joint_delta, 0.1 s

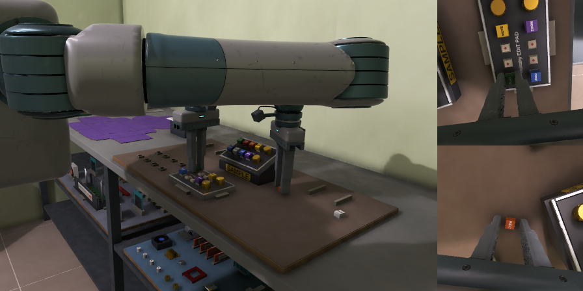R joints 91 30 -101 93 -90 79 -90, 643 -150 33, 0 0 -100, 47 88 0, 35. L joints 86 26 -92 115 84 -88 0, 507 59 52, 1 0 -100, -100 0 -1, 17. Torso joints 661. Base. Camera -46 -742 397, 60 75 -28, 79 -61 3

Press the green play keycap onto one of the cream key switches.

R498500499499499498495491 L499501500501500501500492 T499 B500500500
